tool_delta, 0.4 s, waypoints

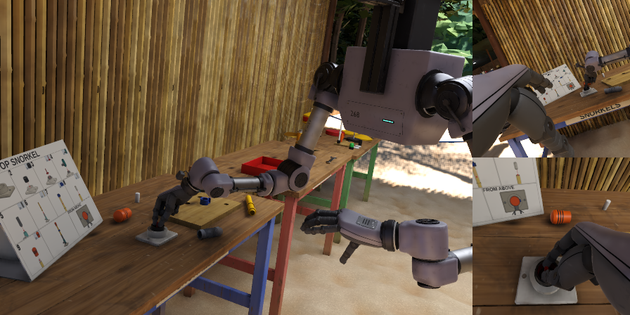R -189 534 1308, -25 87 -43, -70 14 70, 0, tips 15 36 125, 21 55 126, 5 45 62, -12 42 56, -28 41 50. L 252 385 939, -50 75 44, 75 62 -21, 96, tips 15 12 123, 26 -105 124, 5 -106 125, -16 -106 122, -40 -102 103. Base. Camera 587, 2 22 97, 99 -11 0

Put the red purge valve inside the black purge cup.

R505499491501501500507t501495500i501506500m500499506r500498506l501498505 L500500500500500500500 B500500500
